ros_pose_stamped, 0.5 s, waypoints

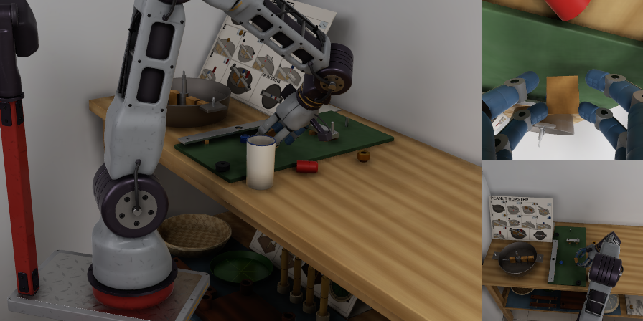R 637 -207 57, 38 52 -77, -88 46 -12, 45, tips 18 -30 147, 18 30 147, -18 23 146, -18 -23 146. Camera -901 -531 656, 89 23 -38, 26 -97 2
pose: {position: {x: 0.6369, y: -0.2073, z: 0.0571}, orientation: {x: -0.504, y: 0.794, z: 0.124, w: 0.317}}
gripper: {position: 0.0446}
thumb: {thumb_x: 0.0183, thumb_y: -0.0303, thumb_z: 0.1467}
index: {index_x: 0.0184, index_y: 0.0303, index_z: 0.1470}
middle: {middle_x: -0.0184, middle_y: 0.0234, middle_z: 0.1460}
ring: {ring_x: -0.0184, ring_y: -0.0233, ring_z: 0.1462}

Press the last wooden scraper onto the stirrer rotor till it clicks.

pose: {position: {x: 0.6357, y: -0.2022, z: 0.0388}, orientation: {x: -0.469, y: 0.808, z: 0.175, w: 0.311}}
gripper: {position: 0.0443}
thumb: {thumb_x: 0.0183, thumb_y: -0.0302, thumb_z: 0.1466}
index: {index_x: 0.0184, index_y: 0.0300, index_z: 0.1469}
middle: {middle_x: -0.0184, middle_y: 0.0056, middle_z: 0.1401}
ring: {ring_x: -0.0184, ring_y: -0.0056, ring_z: 0.1403}
